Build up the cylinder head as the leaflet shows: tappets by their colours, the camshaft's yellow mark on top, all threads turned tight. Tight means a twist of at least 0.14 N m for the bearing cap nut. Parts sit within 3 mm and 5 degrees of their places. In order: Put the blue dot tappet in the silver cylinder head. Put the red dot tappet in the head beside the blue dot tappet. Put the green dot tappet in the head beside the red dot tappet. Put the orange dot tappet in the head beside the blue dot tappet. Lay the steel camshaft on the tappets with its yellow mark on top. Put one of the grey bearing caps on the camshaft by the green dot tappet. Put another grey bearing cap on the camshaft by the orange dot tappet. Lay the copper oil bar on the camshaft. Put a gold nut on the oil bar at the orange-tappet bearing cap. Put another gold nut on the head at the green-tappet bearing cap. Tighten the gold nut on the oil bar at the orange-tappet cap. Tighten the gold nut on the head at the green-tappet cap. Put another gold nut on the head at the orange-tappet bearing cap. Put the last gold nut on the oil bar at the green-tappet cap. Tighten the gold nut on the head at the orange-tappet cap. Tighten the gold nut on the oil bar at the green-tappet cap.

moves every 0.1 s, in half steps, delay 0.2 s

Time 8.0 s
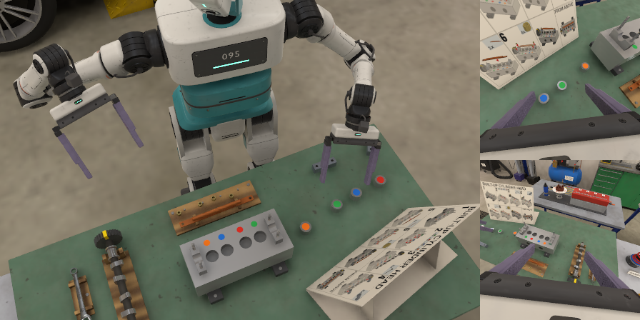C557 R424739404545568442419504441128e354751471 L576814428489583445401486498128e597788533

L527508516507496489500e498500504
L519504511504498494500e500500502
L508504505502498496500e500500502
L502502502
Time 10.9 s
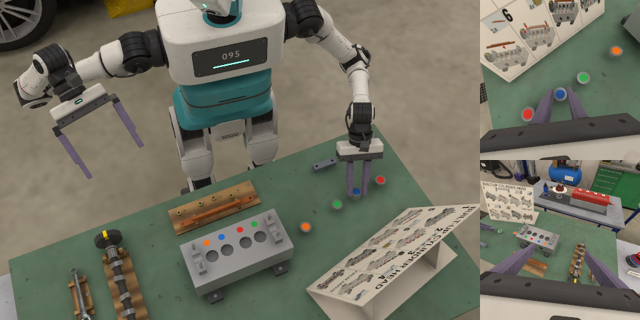C557 R424739404545568442419504441128e355751471 L586828426503587450400500493034e593791532

L435436467500510500500e498510426
L421436458500512500500e491512404
L412438452500514502500e502494398
L408440451498516502500e514472395
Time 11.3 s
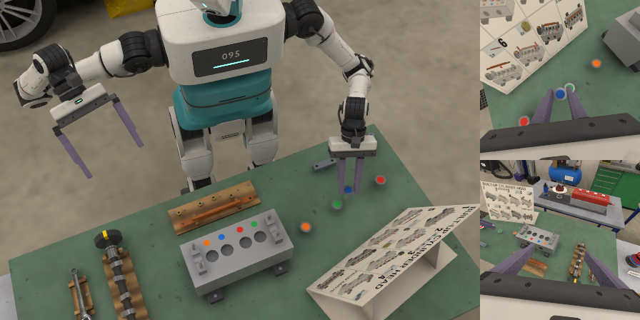C557 R424739404545568442419504441128e355750471 L575816421500587450400500500034e595792521

L408442451498516502500e522452394
L408442451500516502500e516444391
L408442451500516502500e502442392
L406442451498514502500e488440395
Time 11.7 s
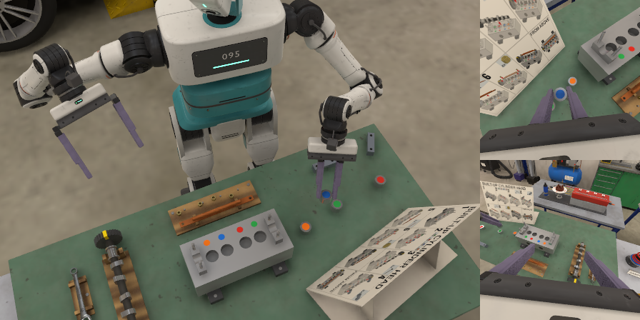C557 R424739404545568442419504441128e354751471 L556803410495587450401500511034e597787497

L408440451498514500500e481436401
L406444451500516502500e467438406
L404448449500516502500
L400462447498516502500
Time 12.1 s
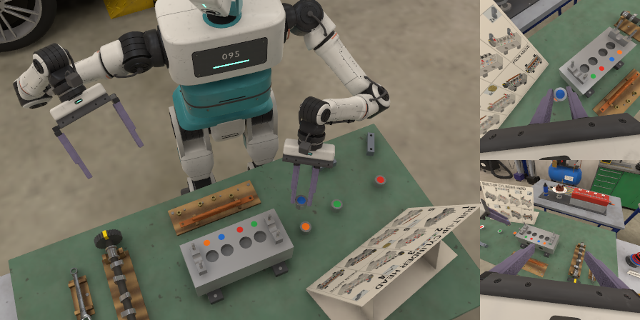C557 R424739404545568442419504441128e354750471 L536790399490587451402501522034e594774473

L400482447498516500500
L402506447498514500500
L404526449498514502500
L406544451498514502500
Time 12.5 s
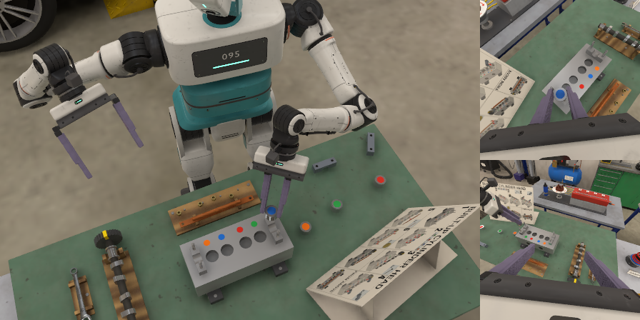C557 R424739404545568442419504441128e354750471 L514784388484587453406500533034e581765456

L410554453498514502500
L421556458498512502500
L437554465496510500500
L458544477498508500500
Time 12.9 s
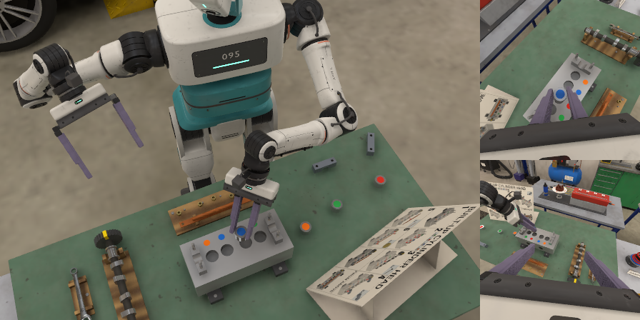C557 R424739404545568442419504441128e354750471 L496793379480587455409500541034e566764449

L479532490
L492518497498502502500
hold
hold
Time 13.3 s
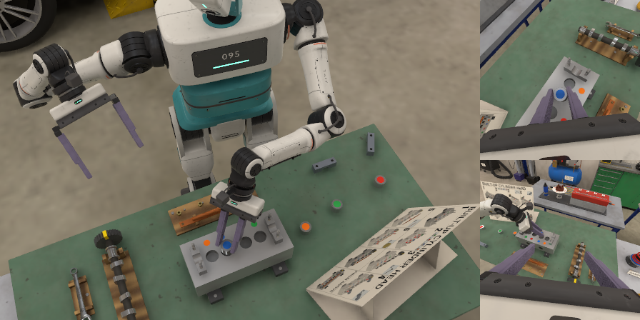C557 R424739404545568442419504441128e354750471 L486802374477587456411500546034e558766448

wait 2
L500502500
L500504502502500500500
L500506502
L500508502
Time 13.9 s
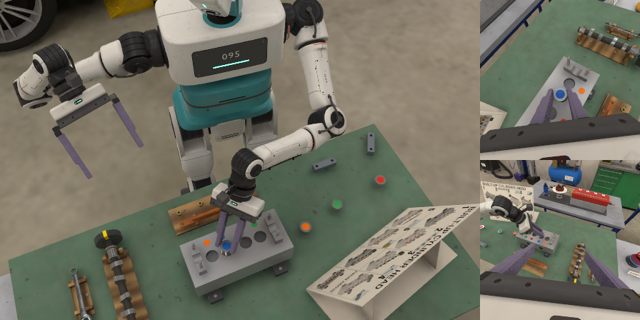C557 R424739404545568442419504441128e354751471 L486803374477586455412500547034e558767449

L500510500
L500510500
L500512500
L500512500
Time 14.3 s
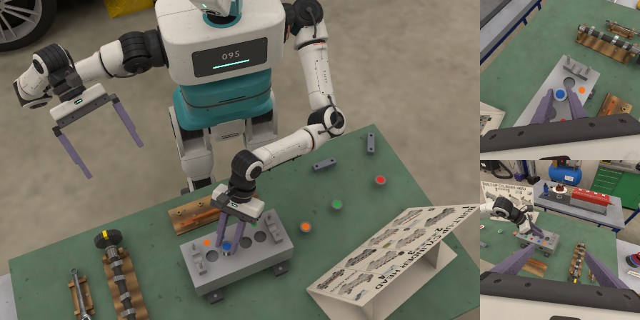C557 R424739404545568442419504441128e354751471 L486805374477587456412500547034e558767449

L500514500
L500512498
L500508500
L500508500
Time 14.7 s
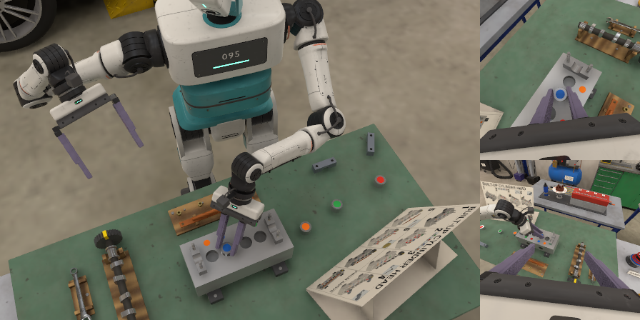C557 R424739404545568442419504441128e354751471 L486808374477587456412500547034e558768450

hold
hold
hold
L500500500500500500510
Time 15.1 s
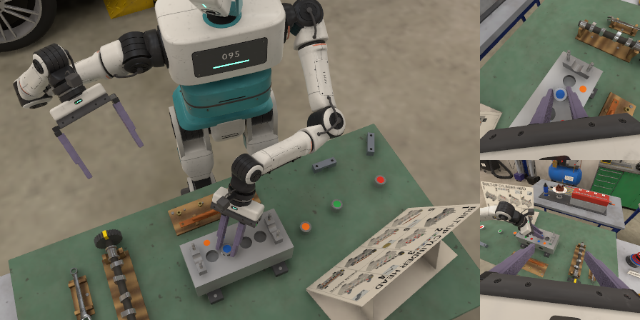C557 R424739404545568442419504441128e354751471 L486809374477587456412500547034e558769450

L500500500500500500508
hold
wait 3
L502496502e498506504
L504488506
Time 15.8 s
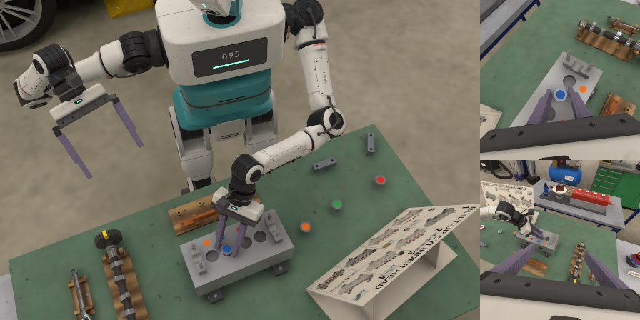C557 R424739404545568442419504441128e354751471 L486809374477587456412500547042e558769450

L515478515500498500500
L534466526500494500500
L557456538500490500500
L578452548500486500500
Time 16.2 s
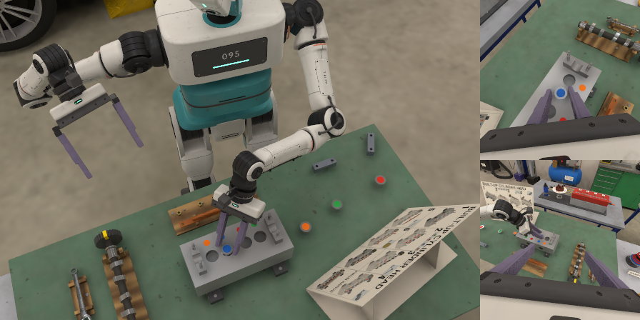C557 R424739404545568442419504441128e355751471 L487806375477587456411500546042e559770451

L592456553500484500512
L601460557502482500500
L603472558502482500500
L605488558502482500500
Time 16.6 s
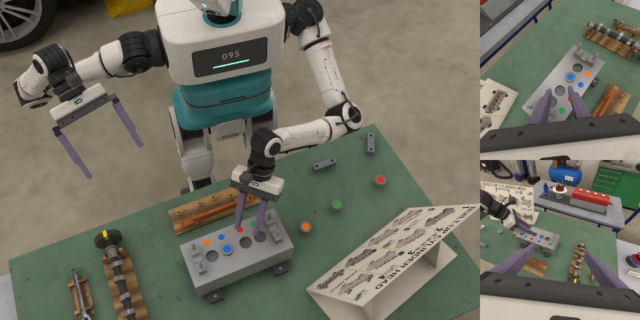C557 R424739404545568442419504441128e355751471 L503797385481586453407500538042e573770455

L607506558502480500500e571516565
L607520558502480498500
L607530560502480498500
L607534560502482500500
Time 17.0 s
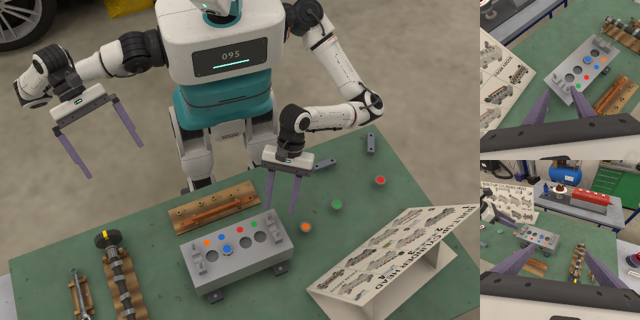C557 R424739404546568442419504441128e355751471 L525793398487586451403499524054e589771467

L607534562502482500500
L607534560502480500500
L607534560502480500500
L607532560500482498500
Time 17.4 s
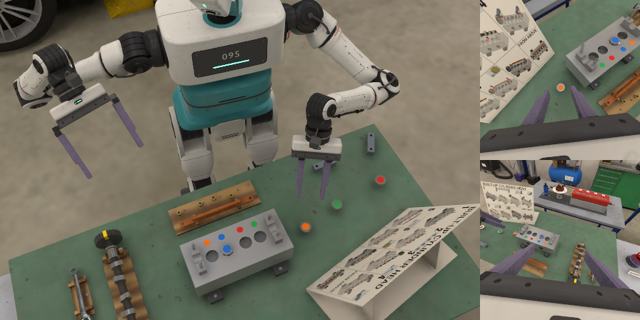C557 R424739404545568442419504441128e354751471 L546799409493586450401499512054e605772488

L605532560500482498500
L605534560502480500500
L605534560502480500500
L607536560500482498500
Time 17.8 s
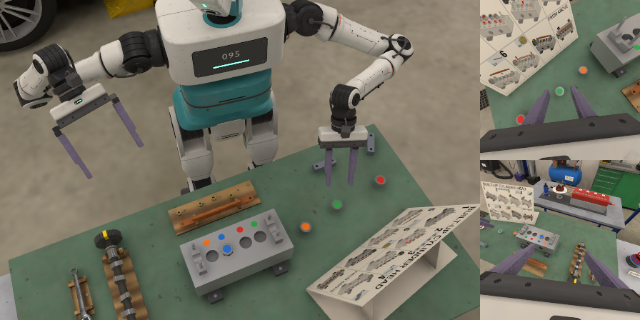C557 R424739404546568442419504441128e355751471 L572807424502587450400500496054e617761516

L601536557500482498500
L592532553500484500500
L575526542500486500500
L550518528500490500500
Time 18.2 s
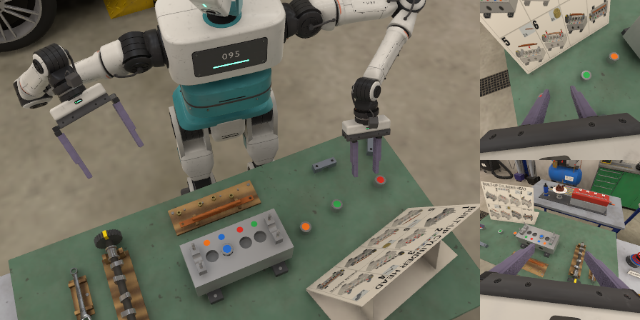C557 R424739404545568442419504441128e355751471 L594815437509587451402500482054e621731533

L525510514
L510502505
hold
hold
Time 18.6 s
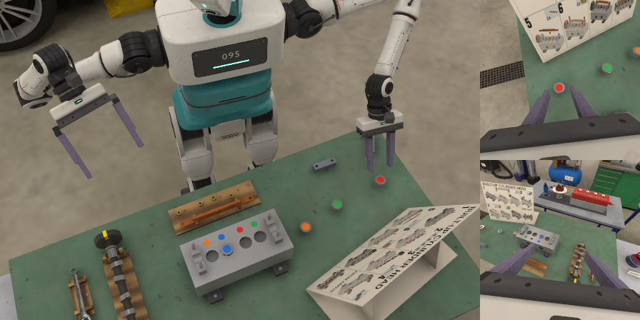C557 R424739404545568442419504441128e354751471 L606819444512587452403500475054e620718534

hold
L500508496
L501518490
L503528484
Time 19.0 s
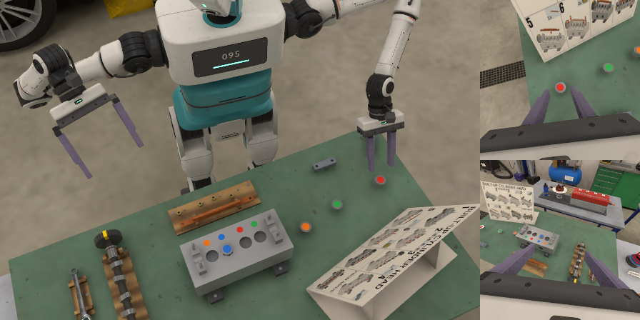C557 R424739404545568442419504441128e354751471 L606819444512587452403500475054e619718534

L504534480
L504534480
L505532482
L503524488
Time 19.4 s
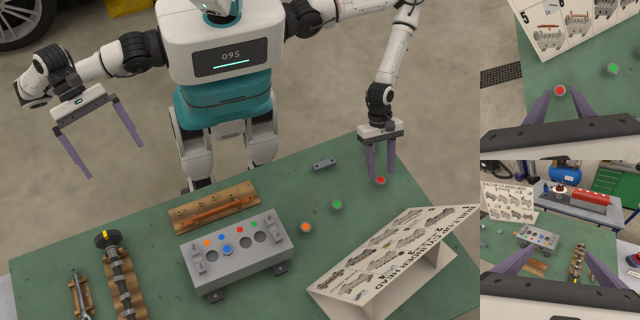C557 R424739404545568442419504441128e355751471 L607826440512587452403500475054e621727533

L503514492
hold
L500502498
hold
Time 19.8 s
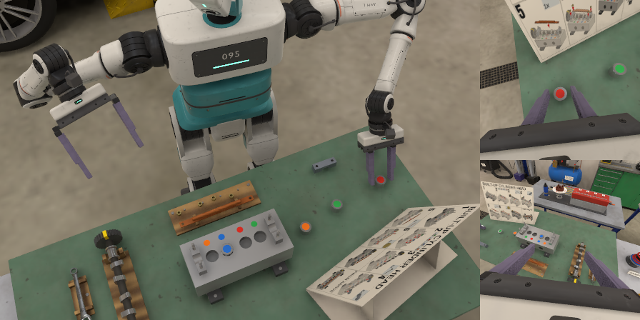C557 R424739404545568442419504441128e354751471 L608830438512587452403500475054e621735532

hold
L500498500500500500460
L500498500500500500460
L500500500500500500460
hold
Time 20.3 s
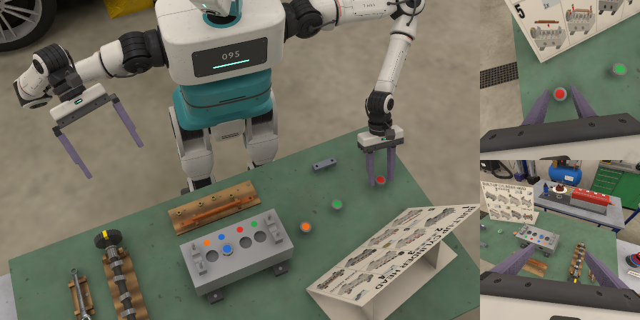C557 R424739404545568442419504441128e354751471 L608830437512587452403500475054e621736532

L500500500500500500465
hold
hold
L498492500
L494484498
